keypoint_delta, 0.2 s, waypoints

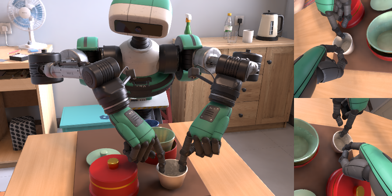R -28 376 570, -15 99 7, 88 17 -44, 0, tips 33 79 94, 29 110 121, 5 40 64, -10 37 58, -22 37 54. L 135 379 595, 12 99 10, 72 -16 68, 0, tips 33 -78 95, 28 -110 122, 5 -40 64, -10 -37 59, -22 -37 54. Base. Camera 1194, 0 36 93, 100 0 0

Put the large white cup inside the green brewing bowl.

R491500499t500500500i500500500m500500501r500500500l501500501 L508501501500499499500499499t500500501i501499499m500500500r500500501l500500500 B500500500
